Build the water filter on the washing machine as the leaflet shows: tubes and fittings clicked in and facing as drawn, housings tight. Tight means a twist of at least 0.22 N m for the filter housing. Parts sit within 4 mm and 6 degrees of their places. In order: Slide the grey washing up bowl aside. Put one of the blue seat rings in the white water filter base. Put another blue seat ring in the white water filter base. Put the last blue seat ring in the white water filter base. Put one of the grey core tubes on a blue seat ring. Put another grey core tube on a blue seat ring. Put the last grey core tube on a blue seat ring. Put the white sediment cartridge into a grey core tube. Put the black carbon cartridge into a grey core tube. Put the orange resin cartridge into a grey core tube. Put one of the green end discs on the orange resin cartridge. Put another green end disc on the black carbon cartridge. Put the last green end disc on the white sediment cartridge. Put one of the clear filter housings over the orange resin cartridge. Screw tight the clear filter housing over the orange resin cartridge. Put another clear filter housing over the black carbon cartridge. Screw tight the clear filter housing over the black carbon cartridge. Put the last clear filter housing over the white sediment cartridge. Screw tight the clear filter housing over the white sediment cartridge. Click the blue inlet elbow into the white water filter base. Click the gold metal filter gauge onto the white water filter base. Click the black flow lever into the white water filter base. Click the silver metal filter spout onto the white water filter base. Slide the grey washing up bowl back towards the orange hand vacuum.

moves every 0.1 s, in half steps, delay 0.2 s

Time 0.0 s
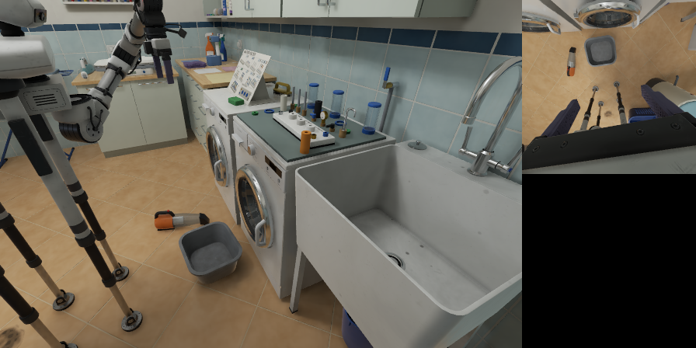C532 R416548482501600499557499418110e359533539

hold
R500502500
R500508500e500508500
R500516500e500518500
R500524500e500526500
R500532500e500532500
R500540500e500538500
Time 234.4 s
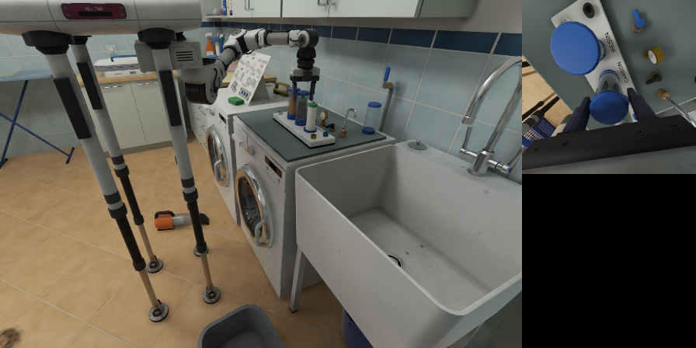C532 R545577519501600500596500530064e476524578

R500500500500500500500
hold
hold
R500500500500500500460
R500500500500500500460
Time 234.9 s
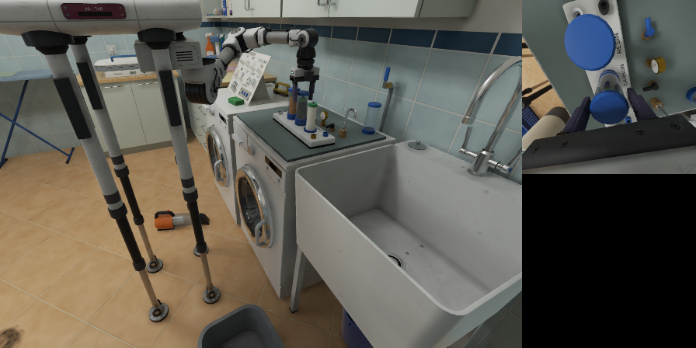C532 R545577519501600499594499534064e475524578

R500500500500500500460
hold
R500500500500500500460
R500500500500500500490
R500500500500504500490
R500500500500524500490
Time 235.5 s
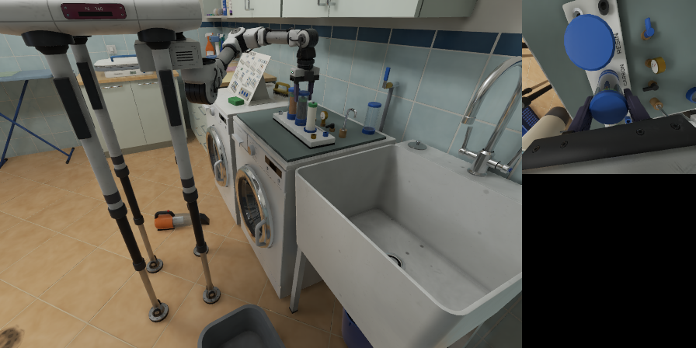C532 R545577519501600499594499534052e475524578

R500500500500546500500
R500500500500572500500e510528508
R500500500500594500500
R500500500500604500500
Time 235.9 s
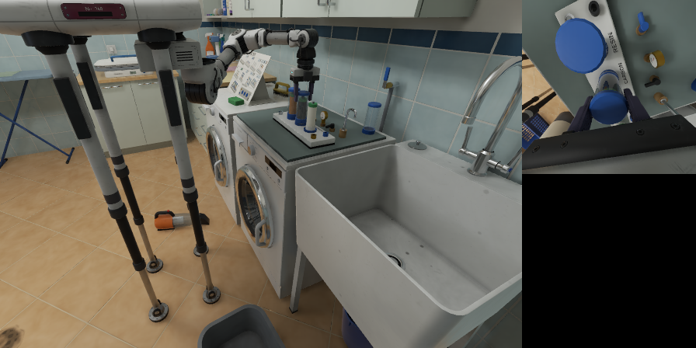C532 R545577519501600499600499510052e477528579

R500500500500606500500e514538507
R500500500500606500500
R500500500500606500500e509526503
R500500500500604500500e500502500
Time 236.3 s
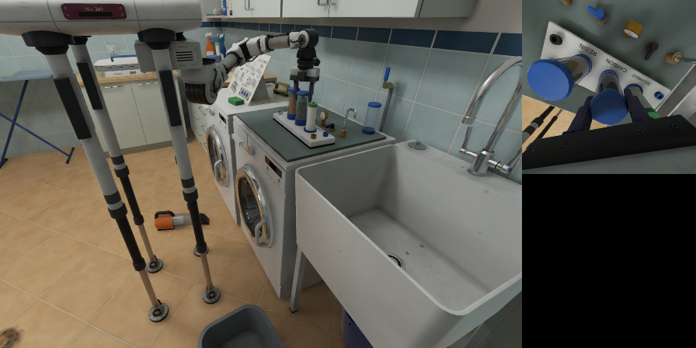C532 R545578519500600499578499437052e480537581

R500500500500604500500e499504502
R500500500500606500500e496494500
R500500500500606500500e497498501
R500500500500606500500e497498501
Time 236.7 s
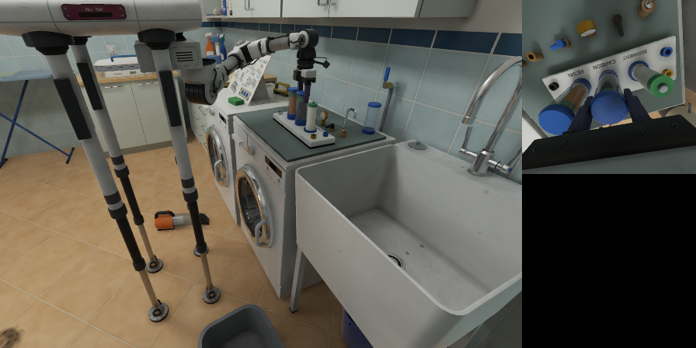C532 R545578519500600499509499400052e481538581

R500500500501606498500e497498501
R500500500501604498500e499504502
R500500500500604500500e497498501
R500500500500606500500e499504502
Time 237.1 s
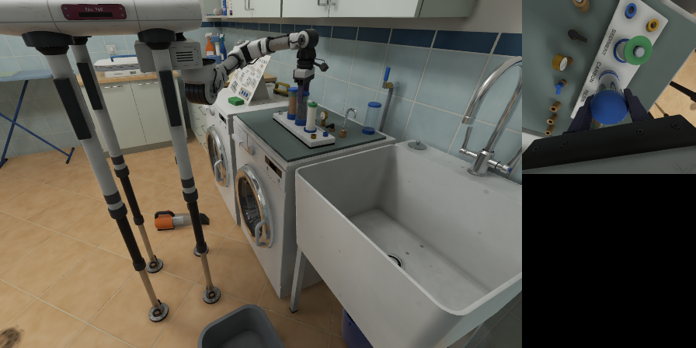C532 R545578519501600499435500424052e481538581

R500500500501606498500e496496500
R500500500501606498500e497500501
R500500500501606498500e497498501
R500500500501606498500e497498501
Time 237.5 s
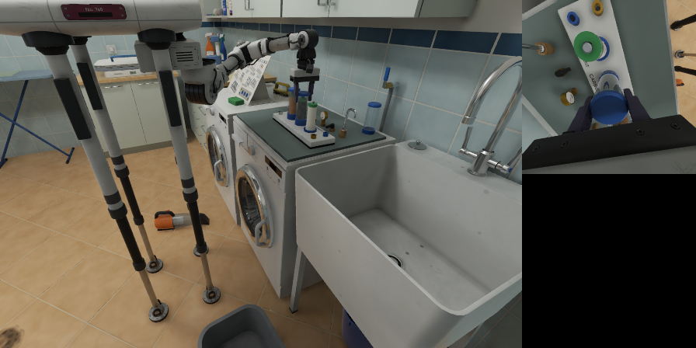C532 R545578519500600499400500493052e480538581

R500500500501606498500e504512501
R500500500501606498500e497500501
R500500500501604498500e497500501
R500500500499604497500e497500501
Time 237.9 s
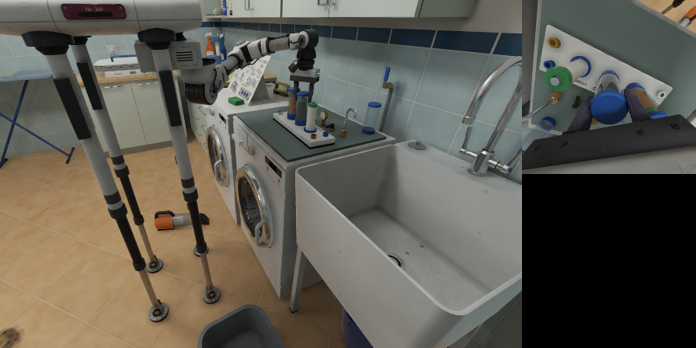C532 R545578519500600499426501567052e481538581

R500500500498600499500e497498501
R500500500498572499500
R500500500498540499500
R500500500498524499500e499506502
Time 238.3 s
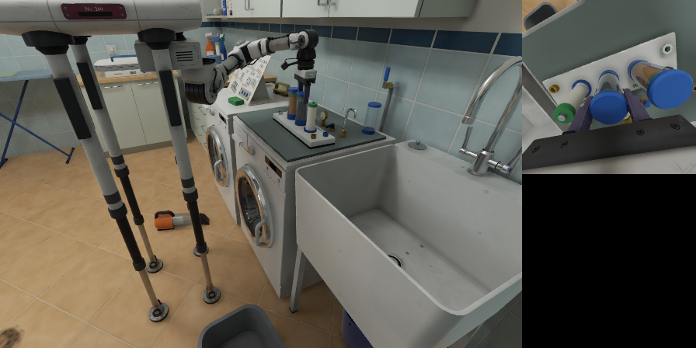C532 R545578519501600500491500600052e481538581

R500500500498522499500
R500500500498522499500
R500500500498522499500
R500500500498522499500
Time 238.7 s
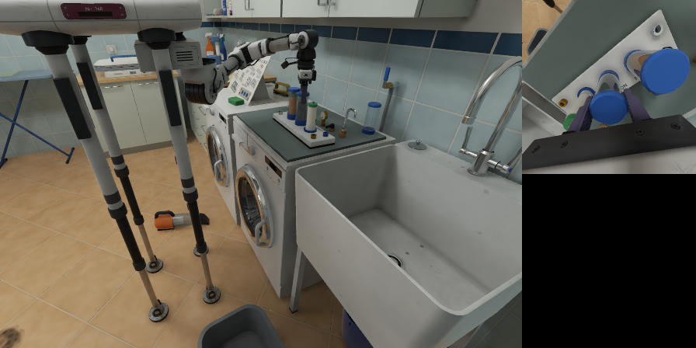C532 R545578519501600500511500599052e481540581

R500500500498522499500
R500500500498522499500
R500500500498522499500e500504500
R500500500498522499500
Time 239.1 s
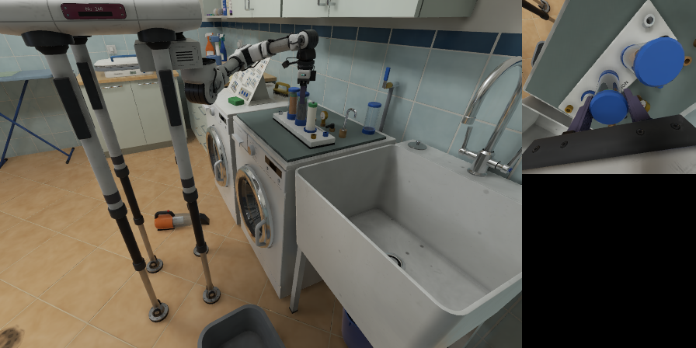C532 R545578519501600500527500596052e482542582

R500500500500522500500
R500500500500494500500
hold
hold
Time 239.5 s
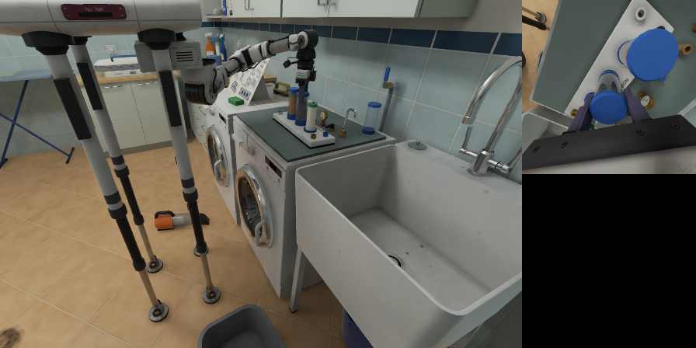C532 R545578519501600499538500592052e482542582

hold
hold
R500500500500504500500
R500500500500508500500
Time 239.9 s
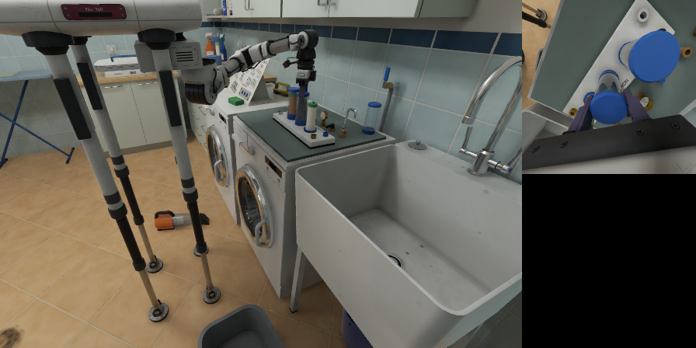C532 R545578519501600499533500594052e482542582

hold
hold
R500500500500504500519
hold
hold
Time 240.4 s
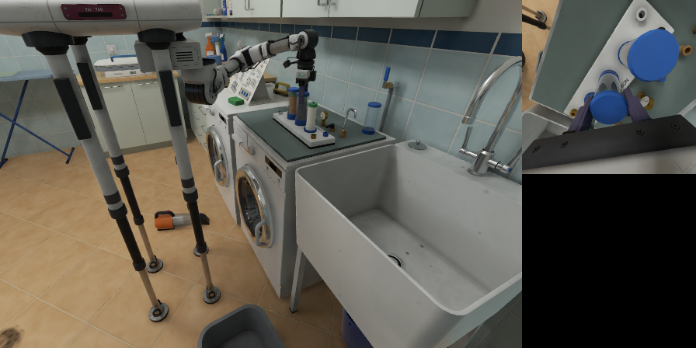C532 R545578519501600499535500593052e482543582

hold
R500498500
R500482500
R500466500e500476494
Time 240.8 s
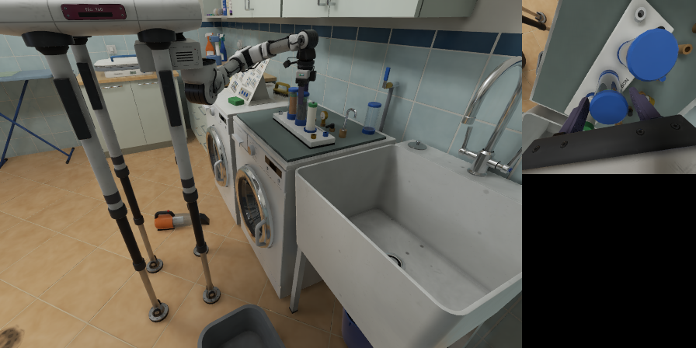C532 R545578519501600499537500593071e482543582

R500458500e498470493
R503458499
R514470497501496498500
R529484491501490498500
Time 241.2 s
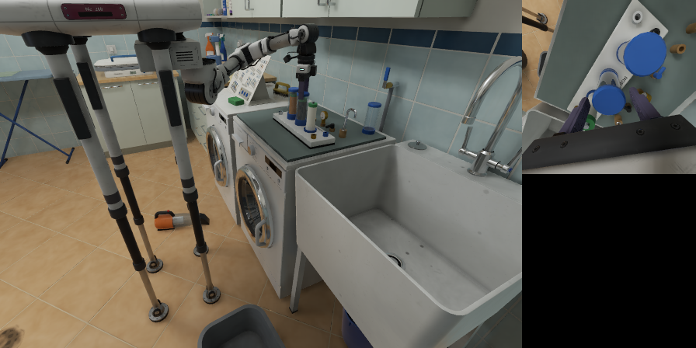C532 R545571519501600499537500593071e482538580

R550498486500484496500
R568508482498480493500
R586516480497474490500e546496468
R599518479498470489500e551494461
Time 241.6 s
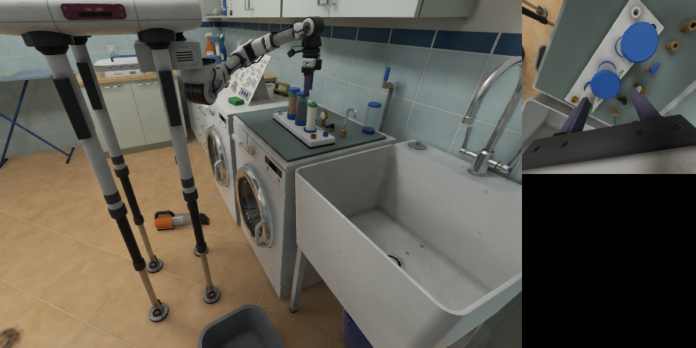C532 R553568517503600499529500596071e489536576

R606514479499470487500e554496456
R606512479500470487500e557498450
R607508482500470489500e557498444
R606506484500472489500e556500440
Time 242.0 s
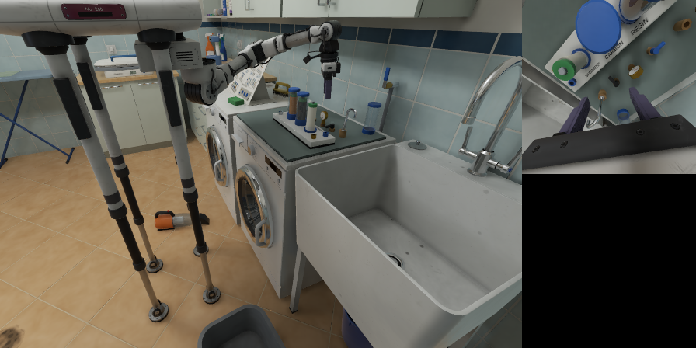C532 R575571513511599499507500600071e501535566

R607504488501474492500e558500430
R606504490502474494500e559502420
R599504496501476496500e556506416
R588506505501478498500e547508419
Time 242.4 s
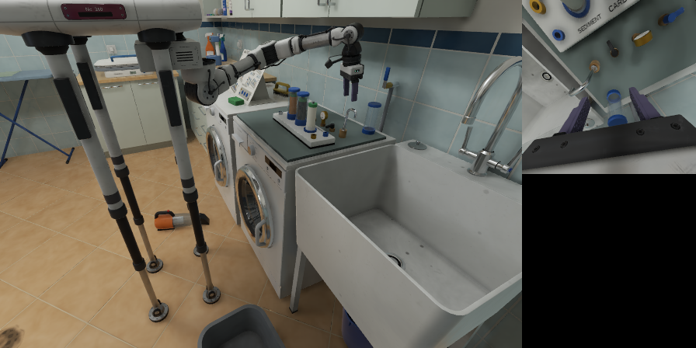C532 R598573509516599502486500599071e514536550

R572508512501482498500e538508426
R560508511501484498500
R546508513501488498500
R531508509501492498500
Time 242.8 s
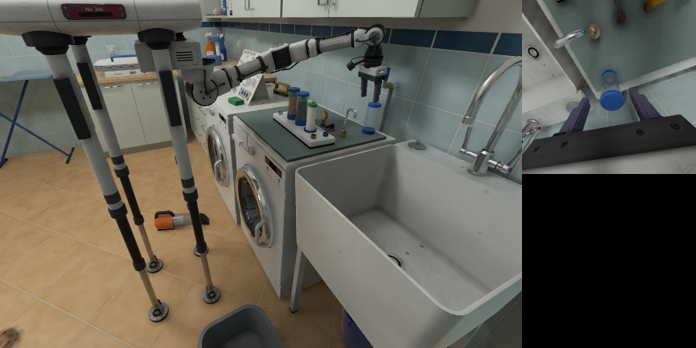C532 R615574510515599505471500596071e523538533

R515506506
R506502502
hold
hold
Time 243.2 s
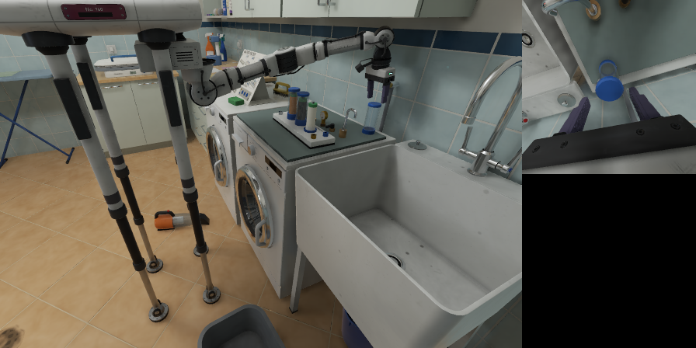C532 R621576512516599506466500594071e525539527

hold
R499518504501498498500
R496538505501496498500
R497548503
R500544500
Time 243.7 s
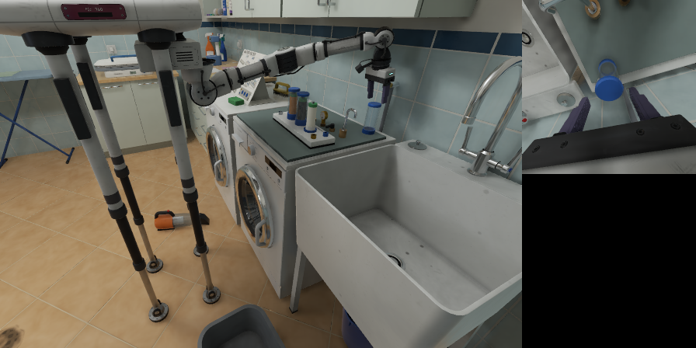C532 R621578512517598507465499594071e525541531

R500534500
R500524500
R500514500
hold
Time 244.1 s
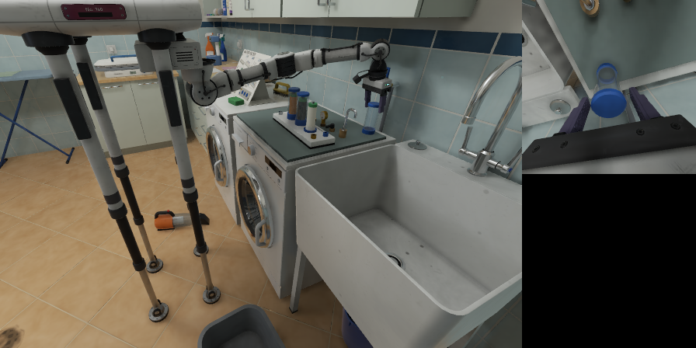C532 R620587513517598507465499594071e525545533

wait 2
R500498500500500500460
R500500500500500500460
R500500500500500500460
hold
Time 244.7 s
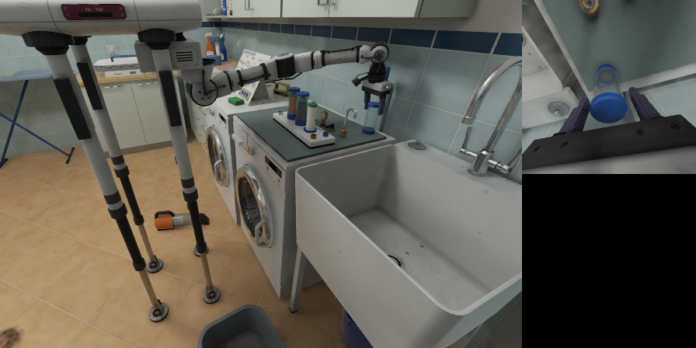C532 R620588513517598507465500594071e525545534

R500500500500500500460
R500500500500500500490
R500492500498500499490
R499478497498500499490e499484497
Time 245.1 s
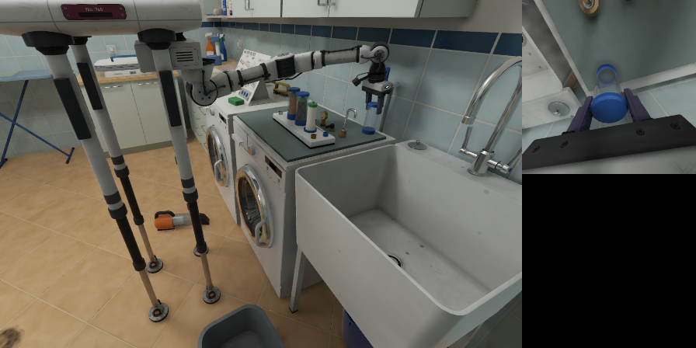C532 R620588513517598507465500594053e525545534

R494466487500502500500e496476494
R485460471500504500500
R475462452500506500500
R463470431500508500500
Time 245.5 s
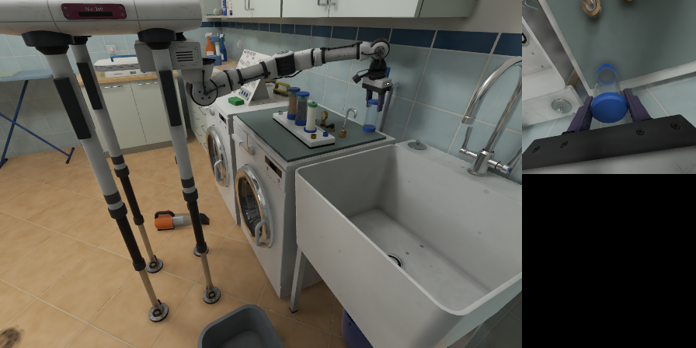C532 R620583511517598506466500594053e524541533

R456476418500508500500
R452478410e495480496
R450474409499502502500e499476485
R450468411499500502500e499474480
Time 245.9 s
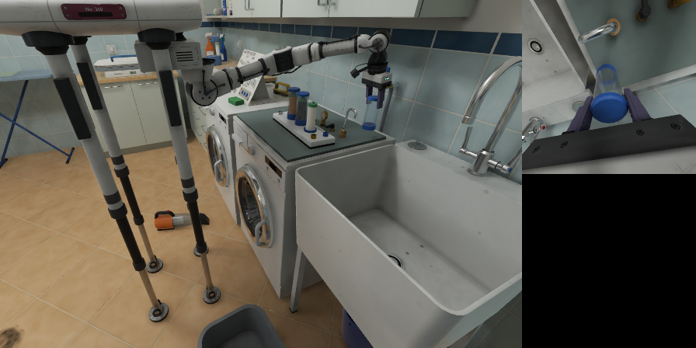C532 R611576495518598505471500596053e523537534

R449458417500494500500
R451448424500488500500
R452438433499484502500
R450432443499480502500
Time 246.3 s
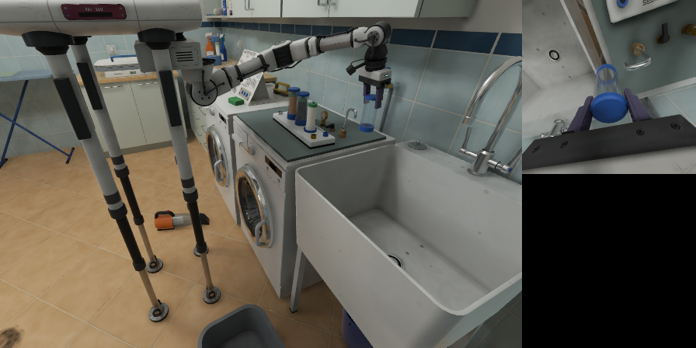C532 R600569476517598506468500595053e523531529

R452436461500476500500e489458477
R454442481500472500500e484460490
R454452504500472500500e482468508
R452464527500472500500e478474530
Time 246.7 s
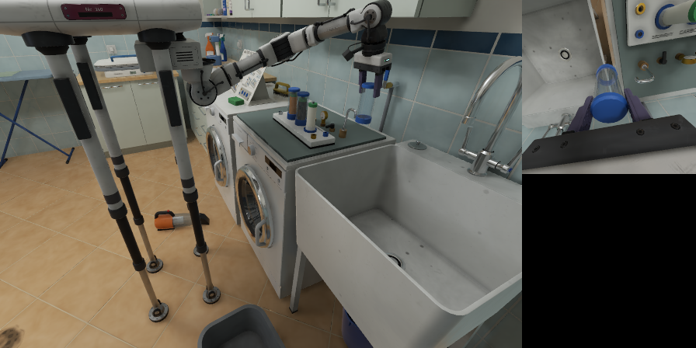C532 R590555466516598508453501588053e521523524

R447474551500470500500e470478553
R440482570499472502500e461480571
R436490581499476502500e454486583
R433492584501480503500e447490585
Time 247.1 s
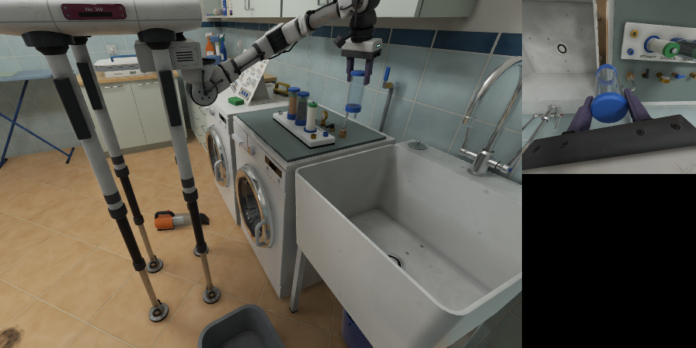C532 R578547473514598511435501576053e514518535

R431494577501484503500e446492578
R435494568499490502500e447496570
R443494558500494500500e451498559
R450498548502496501500e459502547
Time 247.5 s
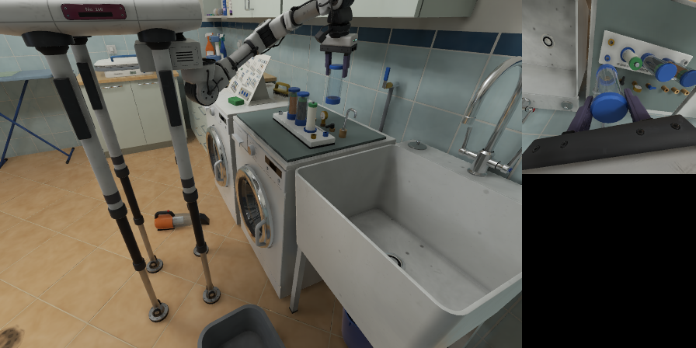C532 R564546490512598513425501566053e502516552

R461502537e468502535
R472504524499498502500
R484504513
R493502506
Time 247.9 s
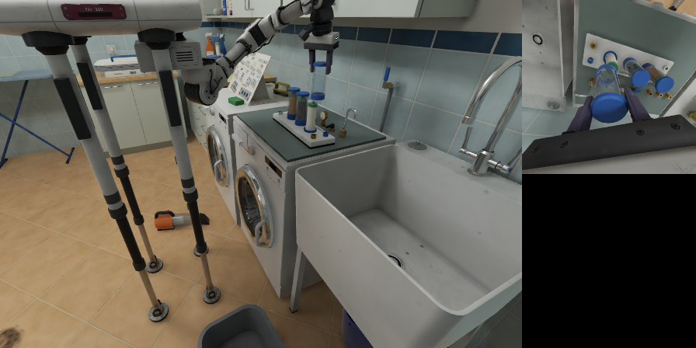C532 R554545499512598514423501564053e495516561

hold
hold
hold
hold
R500502500
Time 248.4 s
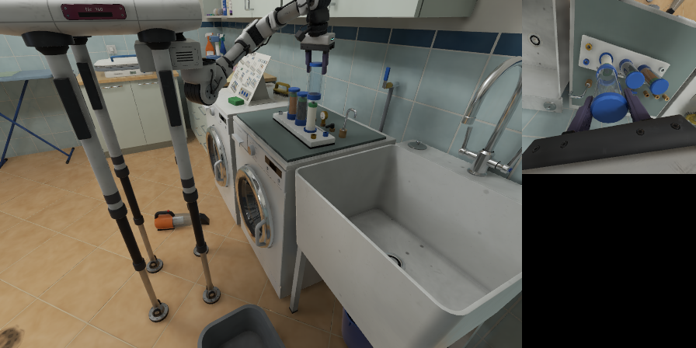C532 R553546501511598513423500563053e494517561

R499506502
R499508502
R500508500499500502500
R500510500
R500510500
